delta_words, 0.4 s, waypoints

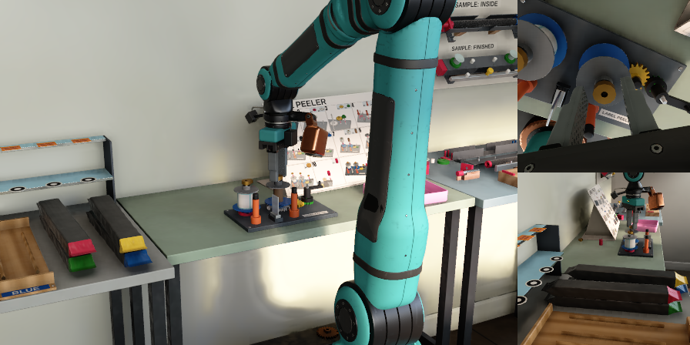R 44 471 1574, 0 100 0, 47 0 88, 35. Camera 568, 0 28 96, 100 1 0

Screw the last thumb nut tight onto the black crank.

R right 1 up 26 near 4 ccw 12 tipleft 1
